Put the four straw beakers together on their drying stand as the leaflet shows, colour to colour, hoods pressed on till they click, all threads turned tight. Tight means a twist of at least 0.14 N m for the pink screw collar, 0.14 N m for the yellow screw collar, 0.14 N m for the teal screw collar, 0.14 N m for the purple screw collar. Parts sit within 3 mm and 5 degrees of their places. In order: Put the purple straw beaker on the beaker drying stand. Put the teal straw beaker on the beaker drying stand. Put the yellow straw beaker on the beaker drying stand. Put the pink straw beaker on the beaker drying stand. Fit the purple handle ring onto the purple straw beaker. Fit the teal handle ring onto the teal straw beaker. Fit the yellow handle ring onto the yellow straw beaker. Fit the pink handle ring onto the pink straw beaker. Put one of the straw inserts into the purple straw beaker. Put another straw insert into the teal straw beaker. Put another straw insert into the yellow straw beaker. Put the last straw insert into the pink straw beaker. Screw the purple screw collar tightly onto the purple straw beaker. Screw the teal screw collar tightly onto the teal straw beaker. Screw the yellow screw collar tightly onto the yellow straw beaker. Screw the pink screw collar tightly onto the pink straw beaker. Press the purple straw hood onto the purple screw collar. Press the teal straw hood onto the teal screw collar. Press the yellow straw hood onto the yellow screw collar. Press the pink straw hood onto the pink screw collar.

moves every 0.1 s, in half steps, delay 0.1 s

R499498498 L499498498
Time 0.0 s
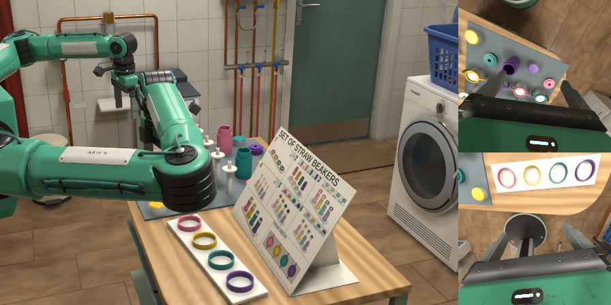C524 R460651561500600500556500417110e483610471 L419658674499600500444500583110e331613700

B501501497
B502504487
B505507474
B507511462
B510514451
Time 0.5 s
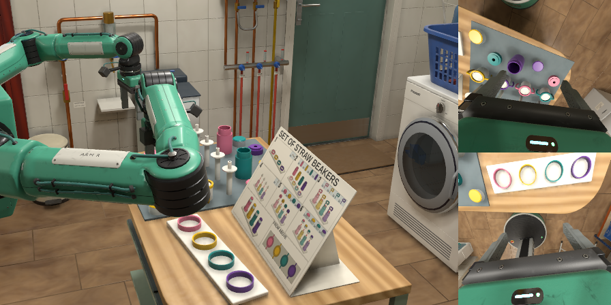C524 R461651556500600500551500414110e478610465 L428657672499600500449500586110e342613703

B512517441
B514519432
L497498499 B515521425
B516522421
B517522420
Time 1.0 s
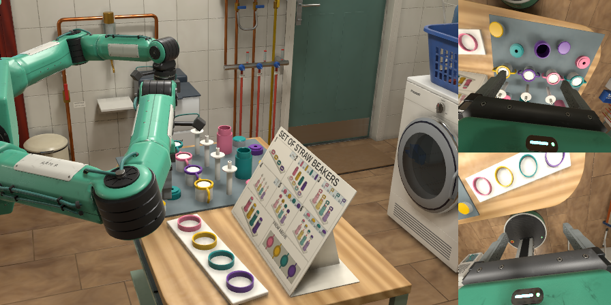C524 R463651540500600500531500405110e462610449 L455658660499600500469500595110e373613709

B517522419
B516521423
B514520429
B513518435
R496498500 B511516443
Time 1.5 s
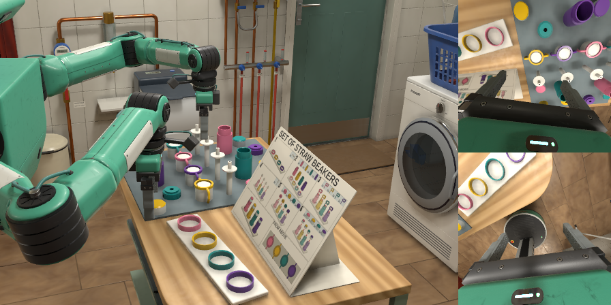C524 R460651519500600500504500400110e434610432 L485658637499600500496500600110e420613706

B509513455
B506510468
B504506480
hold
hold
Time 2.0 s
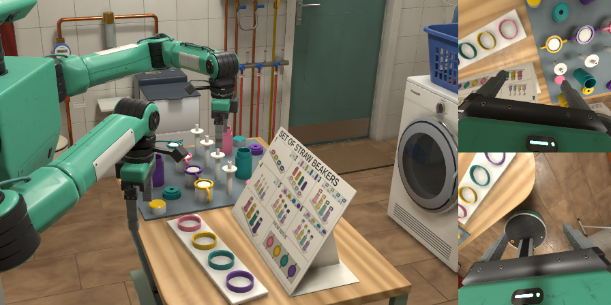C524 R456651511500600500491500400110e417610426 L497658623499600500509500600110e444613700

hold
hold
hold
R488498495500502500500 L491488505500500500466
R473498487500506500500 L482480512500498500500
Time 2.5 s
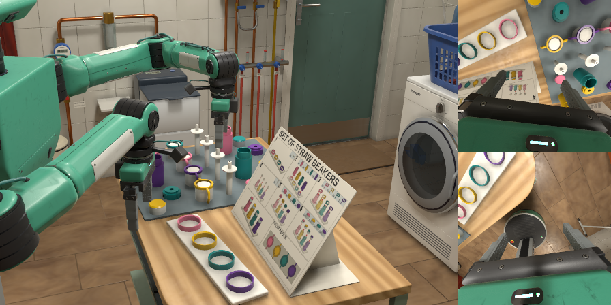C524 R456652510500600500491500400110e416610426 L496657624499600500509500600102e444612700

R454498477500510500500 L461484525500496500500
R439498471500514500500 L441498538500494500500
R429496465500516500500 L426512553500492500500
R427496464500518500500 L418524559500490500500
R435498467500516500500 L417530560500488500500
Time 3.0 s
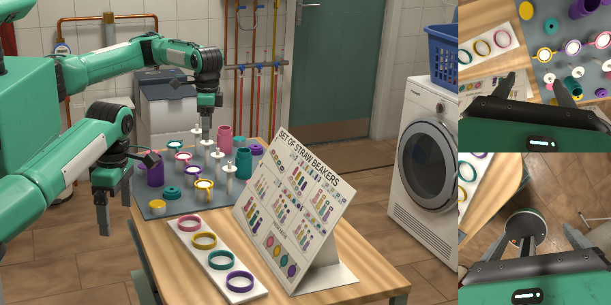C524 R442651503500600500480500402110e406611420 L484657633499600500504500600076e435613708

R446500472500514500500 L417534558500486500500
R462500480498510501500 L419534557500484500500
R473500487498506501500 L418534559500484500500
R486498494 L418534559500486500500
L417534558500488500500
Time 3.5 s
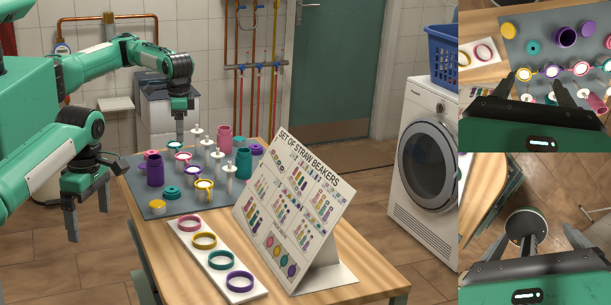C524 R432651498501600500471500404110e393612414 L461667650500600500490500599076e407618725

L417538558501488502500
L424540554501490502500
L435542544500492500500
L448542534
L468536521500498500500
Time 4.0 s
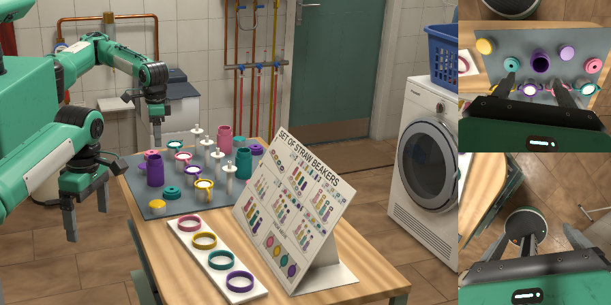C524 R432651498500600500471500404110e393612414 L444676662501600500482500598076e384619731

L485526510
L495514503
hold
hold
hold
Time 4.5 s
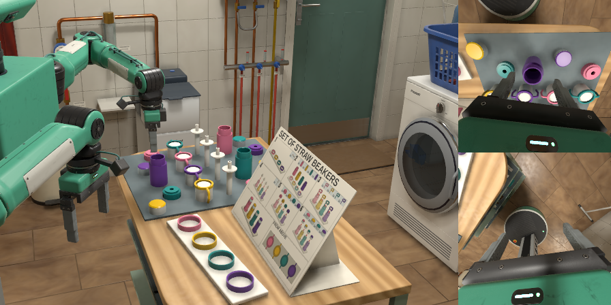C524 R432651498500600500471500404110e393612414 L441681664500600500481500598076e378618732

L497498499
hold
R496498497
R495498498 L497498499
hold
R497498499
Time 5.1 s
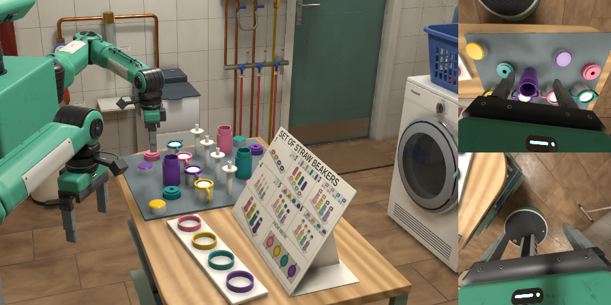C524 R431651498500600500471500404110e393612414 L441681664500600500481500598076e378618732

L499498498
L502498499
L509494500
L523494501
L547506502
L563524503
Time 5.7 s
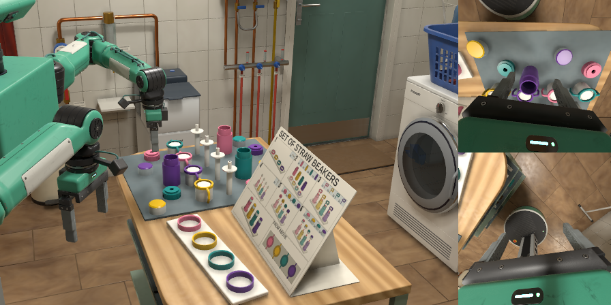C524 R431651497501600500471500404110e393612414 L443681664500600500481500598076e380619732

L556538502
L537544501
L515544499
L502544499
L497544499
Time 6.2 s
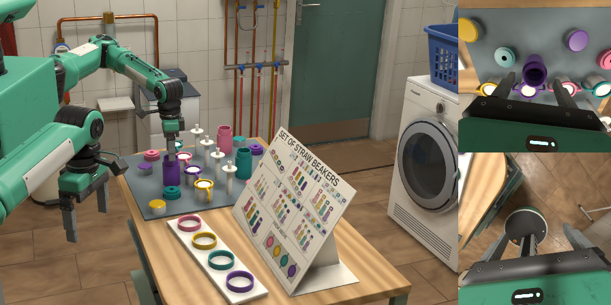C524 R431651498500600500471500404110e393612414 L455691664500600500481500598076e391621730

L498544501
L500538500500498500500
L498530501
L497516499
hold
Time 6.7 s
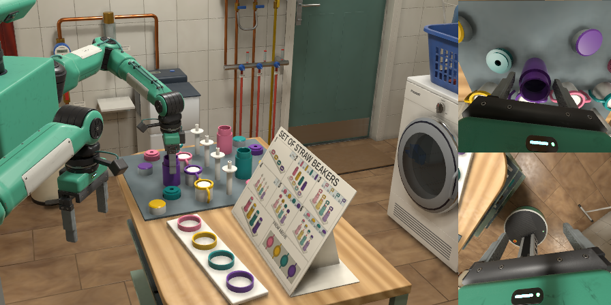C524 R431651497500600500471500404110e393612414 L455702664500600500481500598076e393623730

hold
hold
L499498498500500500460
L499498498500500500460
L498498501500500500460
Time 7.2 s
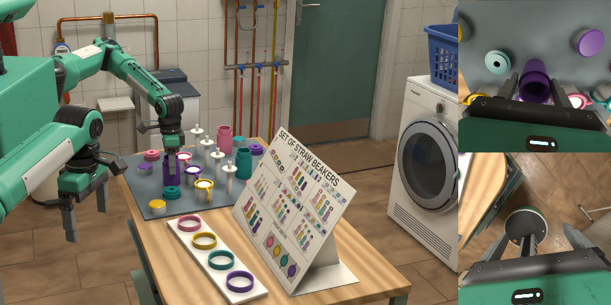C524 R431651497500600500471500404110e393612414 L455702664500600500481500598057e393623729

L498498501500500500490
L497496499500500500490
L497480499500500500490
L497460499
L497432499
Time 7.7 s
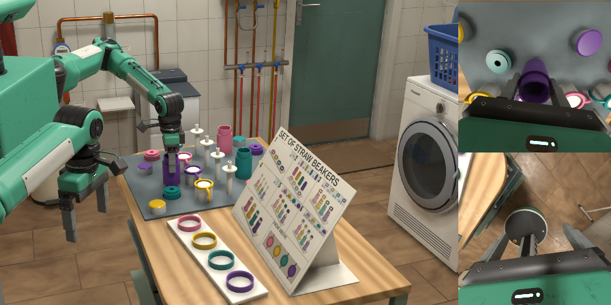C524 R431651498500600500471500404110e393612414 L455698664500600500481500598057e392622730

L499414498
L504410486
Re501500502 L511416469e530486493
Re500500500 L523434440500498500500e570488483
L534446416500496500500
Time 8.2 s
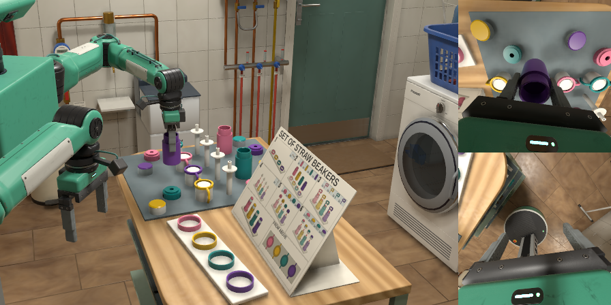C524 R431651498500600500471500404110e393612414 L457679660500600500480500598057e393620730

L539464400500496500500
L540476397500496500500
L539486395500494500500
L541492394499494498500e612494429
L543498393499492498500e607496425
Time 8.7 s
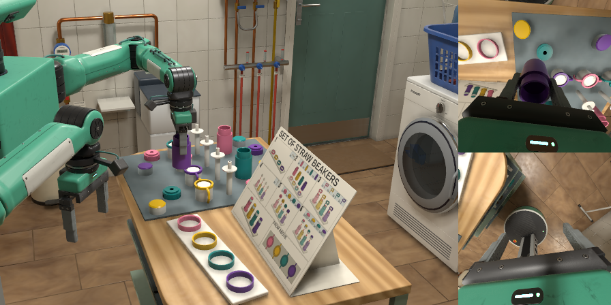C524 R431651497500600500471500404110e393612414 L467672634499600501476499597057e421619718

L541500394499492498500e598494420
L541504394497492499500
L543504393497492499500
L541506394500490500500
L540506397500490500500
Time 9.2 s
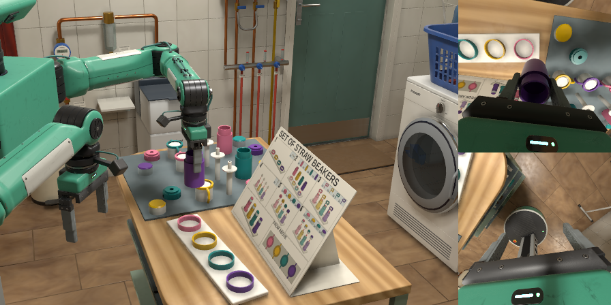C524 R431651497500600500471500404110e393612414 L479673606499600500469500595057e447618697

L542508396499492498500
L543508398499492498500e555504403
L542508396499490498500e551500396
L542506396499490498500
L542508396499492498500
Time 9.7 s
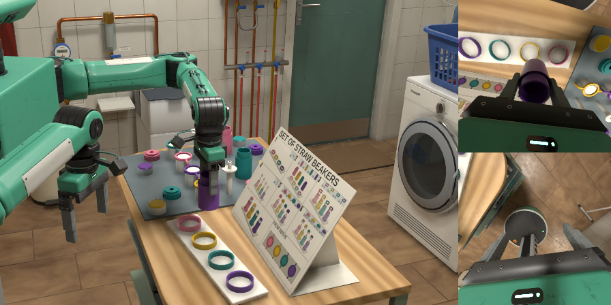C524 R431651497500600500471500404110e393612414 L491676576499600501460499592057e465619665

L542508396497494499500
L543508398497494499500
L542508400499494498500e518500389
Re500494500 L543510398499494498500
L542512400499496498500
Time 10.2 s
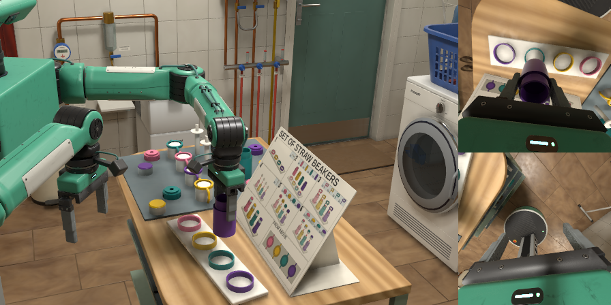C524 R431651497500600500471500404110e393612414 L502679549499600501454499589057e470620636

L537520412499496498500
L530530432
L520530457
L512524480
L505514497497498499500
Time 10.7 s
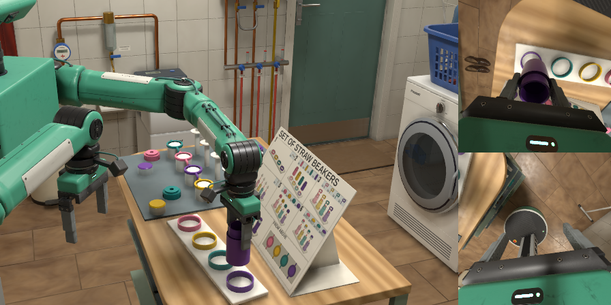C524 R431651497500600500471500404110e393611414 L509685532499600501453499588057e469623617

hold
L497498504
hold
L498500501
L500510500
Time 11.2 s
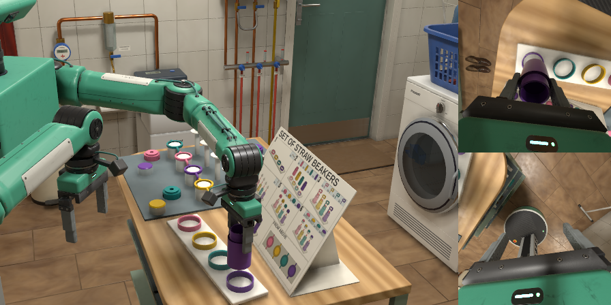C524 R431651497500600500471500404110e393611414 L509686532500600500452500588057e469625616

L500522500
L501532497
L502536495
L500532496
L500522500
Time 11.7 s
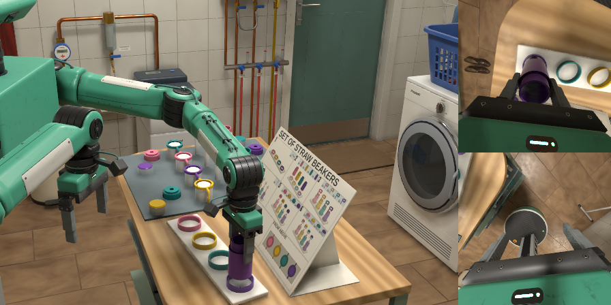C524 R431651497500600500471500404110e393611414 L510694531499600500452500588057e468629614

L499514503
L497514504
L497516504
L499514503
L498514501
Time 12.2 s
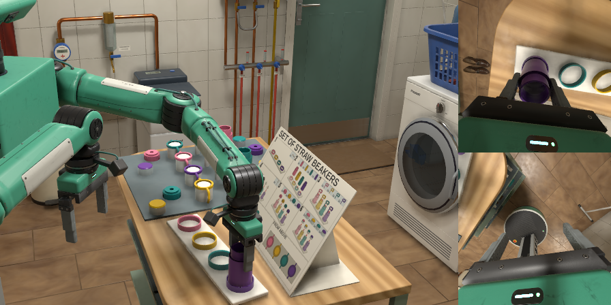C524 R431651497500600500471500404110e393611414 L510699531500600500452500588057e468632614

L496512502
hold
hold
L499500503500500500500
hold
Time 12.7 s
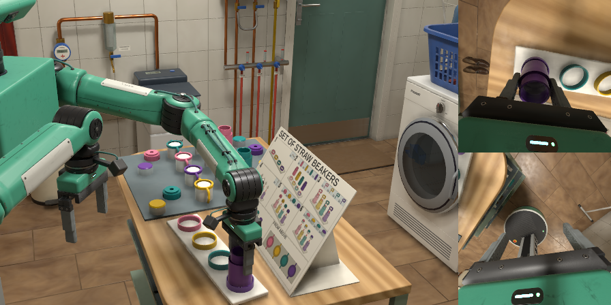C524 R431651497501600500471500404110e393611414 L510701531500600500452500588057e468633613

L499502503500500500519
hold
hold
hold
L496494502
